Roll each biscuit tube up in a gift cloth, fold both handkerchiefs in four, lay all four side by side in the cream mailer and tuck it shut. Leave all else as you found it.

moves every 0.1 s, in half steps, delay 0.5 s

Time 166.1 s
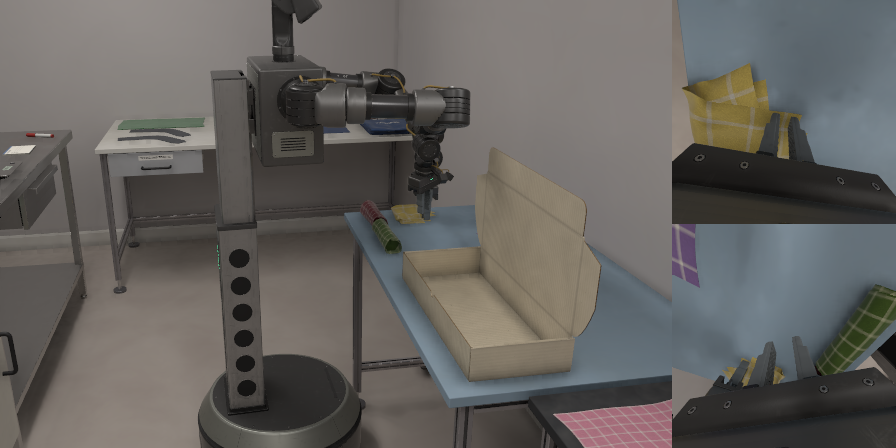C520 R566668757503599515429512431025e572575692 L573690802500600500516500401014e541582837

L497506503500500500500
hold
L499506503
hold
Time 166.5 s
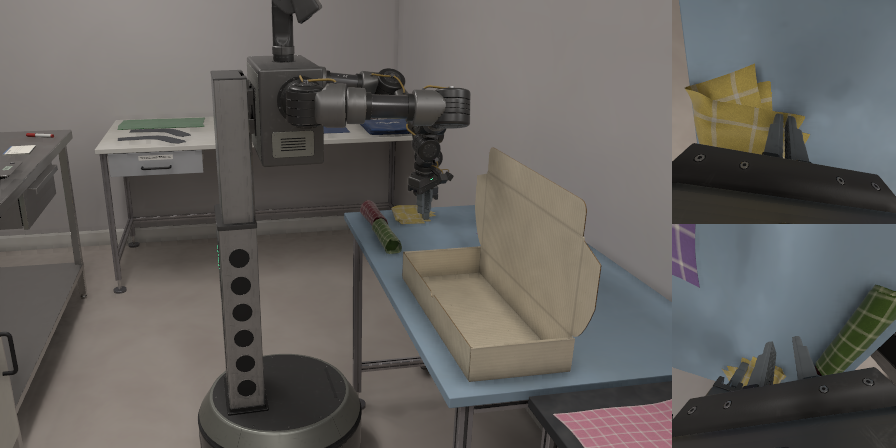C520 R566668757503599515429512431025e572575692 L573690802499600500516500401000e541582838

hold
L499502503
L499500503500500500507
L501496502
L502494499500500500515
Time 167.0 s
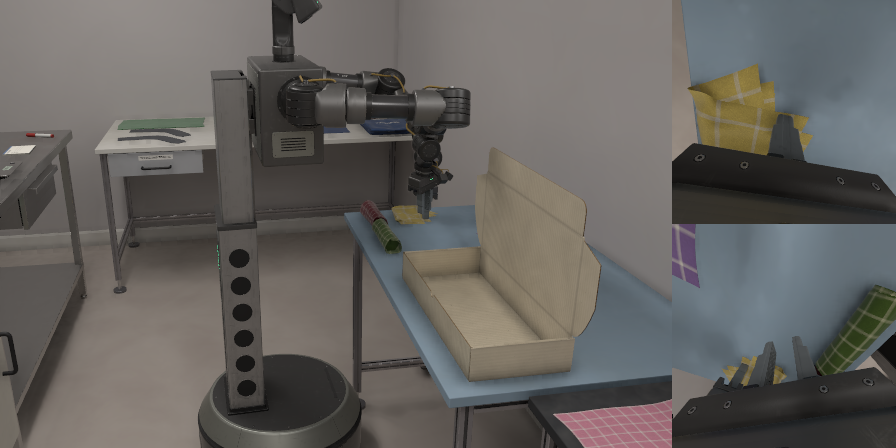C520 R566668757503599515429512431025e572575692 L573690803500600500516500401000e541582839

L505494496
L508498492502500499512
L510500493
L508502494
L505504496
L501508497
